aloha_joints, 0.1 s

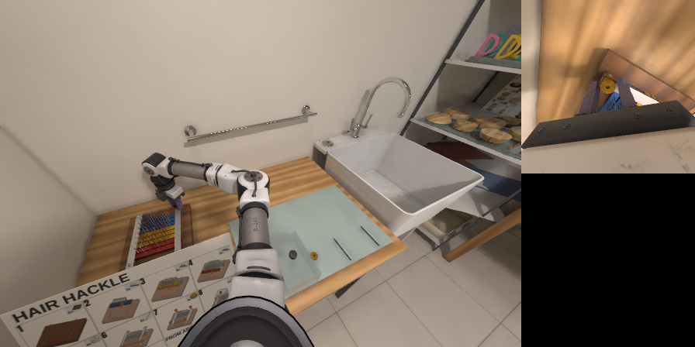R joints 15 83 -90 80 83 -89 104, 779 254 824, 0 0 -100, -63 -78 0, 31. Torso joints 622. Base. Camera 253 -15 1421, 74 -14 -66, -18 -98 0
[0.260, 1.449, -1.567, 1.392, 1.449, -1.549, 1.809, 0.28, 0.622, 0.000, 0.000, 0.000]

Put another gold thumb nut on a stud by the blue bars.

[0.264, 1.463, -1.551, 1.400, 1.460, -1.568, 1.812, 0.28, 0.622, 0.000, 0.000, 0.000]
